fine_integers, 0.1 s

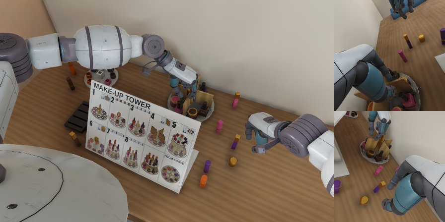R 637 -245 168, -1 1 -100, 82 57 0, 14, tips 22 34 153, 23 82 155, 9 54 93. L 775 50 128, 1 -10 -100, -20 97 -10, 6, tips 21 -39 153, 23 -78 155, 9 -52 88. Base. Camera 134 -163 923, 54 25 -80, 40 -91 -1
63689,-24472,16830,-14574,-27733,-39,1373,2175,3420,15298,2317,8220,15488,882,5444,9291,77473,5006,12833,3151,-31199,1555,578,2144,-3892,15279,2348,-7776,15456,911,-5244,8787,0,0,0

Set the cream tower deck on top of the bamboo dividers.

63626,-24460,16788,-14576,-27733,-32,1318,2169,3440,15295,2313,8206,15489,880,5400,9261,77774,9282,14232,5188,-30899,1432,1654,2144,-2992,15279,2248,-8576,15456,907,-5234,9043,-4,0,0
